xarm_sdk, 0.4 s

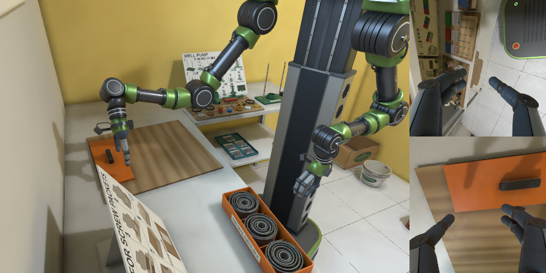R 656 -335 887, 0 0 -100, -30 -96 0, 84, tips 0 -51 146, 12 50 147, -12 50 147. L 218 183 779, 44 -12 -89, -86 22 -46, 40, tips 0 29 145, 12 -28 147, -12 -28 147. Base. Camera 1026 439 1450, -62 -60 -51, -71 70 4
right.set_servo_cartesian([655.7, -334.6, 886.7, -179.9, 0.1, -17.2])
right.set_gripper_position(567)
right.move_thumb(0.0, -51.3, 145.6)
right.move_index(11.5, 49.8, 146.6)
right.move_middle(-11.5, 50.0, 146.6)
left.set_servo_cartesian([218.1, 183.3, 778.5, -152.9, -0.1, -104.6])
left.set_gripper_position(267)
left.move_thumb(0.0, 28.7, 145.4)
left.move_index(11.5, -27.9, 146.8)
left.move_middle(-11.5, -27.9, 146.8)
base.move(0.0, 0.0, 0.0)

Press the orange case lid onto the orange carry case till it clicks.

right.set_servo_cartesian([668.8, -430.7, 882.0, -180.0, -0.3, -15.9])
right.set_gripper_position(569)
right.move_thumb(0.0, -51.5, 145.1)
right.move_index(11.5, 50.2, 146.6)
right.move_middle(-11.5, 50.4, 146.6)
left.set_servo_cartesian([218.1, 183.1, 778.6, -152.9, 0.0, -104.5])
left.set_gripper_position(265)
left.move_thumb(0.0, 28.9, 145.4)
left.move_index(11.5, -27.6, 146.9)
left.move_middle(-11.5, -27.6, 146.9)
base.move(0.1, -0.1, 0.0)
